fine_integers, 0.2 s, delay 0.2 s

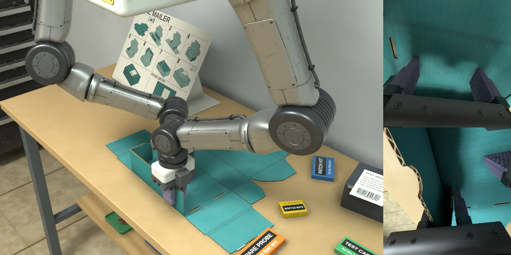R 65 -66 34, 0 0 -100, 100 0 0, 23. L 146 35 15, 0 0 -100, 0 -100 0, 90. Base. Camera -448 -766 773, 53 66 -53, 77 -63 0
6495,-6555,3396,22251,22172,24,2340,14625,3462,1477,31412,-48,-11,9039,0,0,0

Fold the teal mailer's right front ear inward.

7763,-8175,7876,22246,22175,32,5990,14610,3602,481,31409,-49,-30,9041,3,-2,3
